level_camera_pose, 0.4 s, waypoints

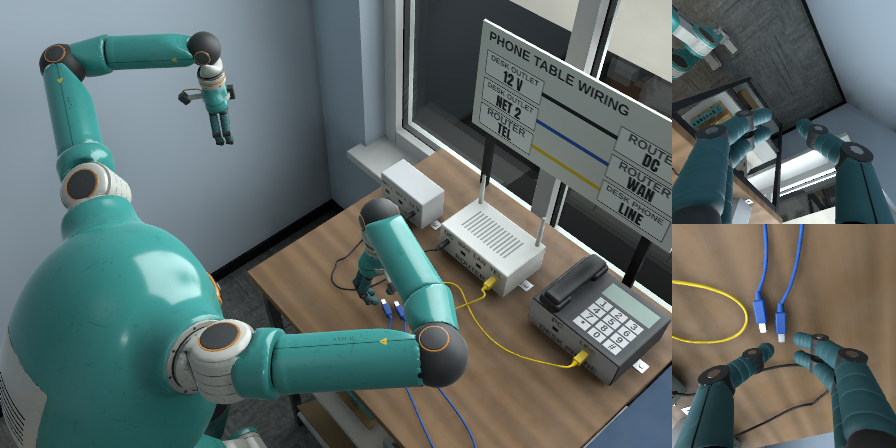R 18 1129 786, 0 100 1, -94 0 -34, 21, tips 0 -20 145, 12 18 147, -12 18 147. L -332 1041 1201, 1 100 -1, -7 1 100, 28, tips 0 23 146, 12 -22 147, -12 -22 146. Base. Camera 1175, -5 76 65, 100 7 0
R505782447500600501406500466021t500500500i500500500m500500500 L417760550501600499493501600028t500500500i500500500m500500500 B500500500

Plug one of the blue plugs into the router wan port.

R505789445500600501406500467021i500501501 Lt500501500i500499500
